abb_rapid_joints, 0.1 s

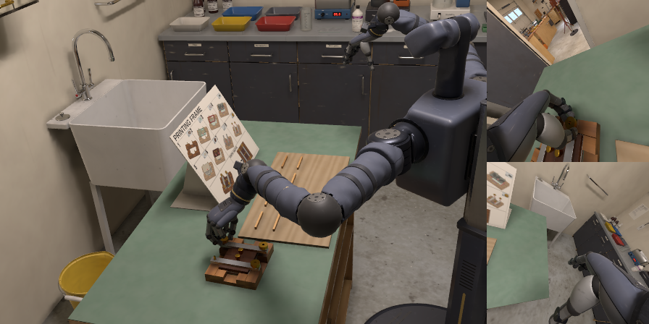R joints 96 53 -62 107 -106 98 -132, 537 -246 294, 0 0 -100, 100 0 0, 96, tips 15 -12 123, 21 106 124, 4 106 125, -13 107 122, -28 104 102. L joints 83 104 -92 122 49 -80 91, 363 561 59, 0 0 -100, -40 -92 0, 17, tips 16 -29 124, 24 -61 126, 6 -61 125, -10 -43 56, -22 -42 51. Torso joints 656. Base. Camera -607 1228 966, 68 -54 -50, -65 -75 -8
T_ROB_R: MoveAbsJ [96.3,53.3,-62.0,107.2,-106.3,97.5,-131.7], vmax, fine, tool0;
T_ROB_R: g_MoveTo 96.0;
T_ROB_R: Set_thumb [14.9,-12.0,123.1];
T_ROB_R: Set_index [21.1,105.6,124.2];
T_ROB_R: Set_middle [3.9,106.3,125.3];
T_ROB_R: Set_ring [-12.5,106.7,121.6];
T_ROB_R: Set_little [-28.1,104.4,102.2];
T_ROB_L: MoveAbsJ [82.6,103.6,-92.1,121.9,49.3,-80.2,91.3], vmax, fine, tool0;
T_ROB_L: g_MoveTo 17.4;
T_ROB_L: Set_thumb [15.9,-28.9,124.2];
T_ROB_L: Set_index [24.1,-61.5,125.5];
T_ROB_L: Set_middle [5.5,-61.0,124.8];
T_ROB_L: Set_ring [-10.4,-42.8,55.8];
T_ROB_L: Set_little [-22.0,-41.8,50.9];
Set_torso [655.6];
Set_base [0.0,0.0,0.0];

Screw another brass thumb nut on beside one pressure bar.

T_ROB_R: MoveAbsJ [96.3,53.3,-62.0,107.1,-106.3,97.5,-131.7], vmax, fine, tool0;
T_ROB_L: MoveAbsJ [80.5,111.2,-91.8,121.3,54.3,-58.3,63.5], vmax, fine, tool0;
T_ROB_L: g_MoveTo 2.5;
T_ROB_L: Set_thumb [16.9,-41.6,120.9];
T_ROB_L: Set_index [22.5,-52.9,123.6];
T_ROB_L: Set_middle [5.5,-55.3,122.7];
T_ROB_L: Set_ring [-10.7,-43.1,55.6];
T_ROB_L: Set_little [-21.6,-41.8,50.9];
Set_base [0.1,0.0,0.0];
